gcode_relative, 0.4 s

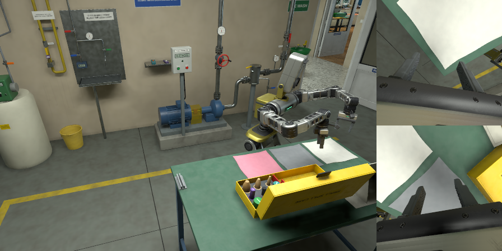R 410 -100 143, 17 -7 -98, 56 -81 15, 60. L 433 209 149, -1 -7 -100, -95 -30 2, 76. Base. Camera 845 -1603 1037, -66 57 -49, 66 75 -2

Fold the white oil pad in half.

T1 G91 G1 X-14.6 Y33.3 Z-20.4 A1.6 B1.9 C9.4 S59.7
T2 G91 G1 X9.1 Y-2.6 Z-21.1 A-0.8 B-0.2 C-13.0 S70.4
